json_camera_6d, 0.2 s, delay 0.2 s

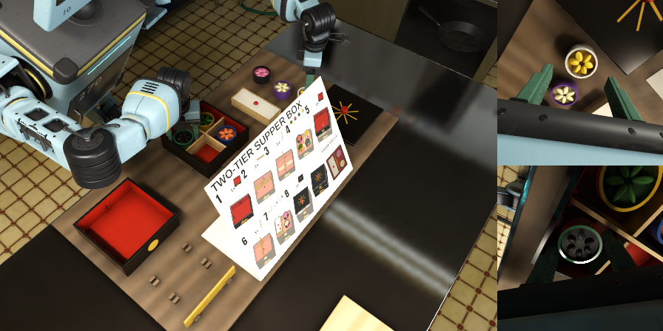R -187 -84 1227, -1 58 81, 99 -8 7, 62. L 183 -264 1288, 1 58 82, -15 81 -57, 74. Base. Camera 1000, 0 -58 -81
{"right": {"position": [-0.187, -0.084, 1.227], "rotation": [-0.107, -0.807, 0.580, 0.994, -0.083, 0.067], "gripper": 0.062}, "left": {"position": [0.183, -0.264, 1.288], "rotation": [0.989, 0.117, -0.092, -0.149, 0.808, -0.570], "gripper": 0.074}, "base": [0.000, 0.000, 0.000]}

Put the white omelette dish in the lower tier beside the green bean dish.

{"right": {"position": [-0.187, -0.103, 1.197], "rotation": [-0.115, -0.806, 0.580, 0.993, -0.090, 0.072], "gripper": 0.062}, "left": {"position": [0.182, -0.241, 1.317], "rotation": [0.988, 0.126, -0.095, -0.157, 0.812, -0.562], "gripper": 0.074}, "base": [0.000, 0.000, 0.000]}
